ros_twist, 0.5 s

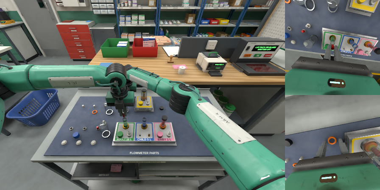R 721 98 33, -3 0 -100, -1 -100 0, 42. L 486 93 156, 1 0 -100, -1 -100 0, 11. Base. Head 0 41. Camera 140 2 576, 75 0 -66, 0 -100 0

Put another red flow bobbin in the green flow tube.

right_twist: {linear: {x: 0.000, y: 0.000, z: 0.000}, angular: {x: 0.00, y: 0.00, z: 0.00}}
right_gripper: {position: 0.042}
left_twist: {linear: {x: 0.000, y: 0.000, z: -0.037}, angular: {x: 0.00, y: 0.00, z: 0.00}}
left_gripper: {position: 0.008}
cmd_vel: {linear: {x: 0.000, y: 0.000}, angular: {z: 0.000}}
head: {pan: 0.00, tilt: 0.00}
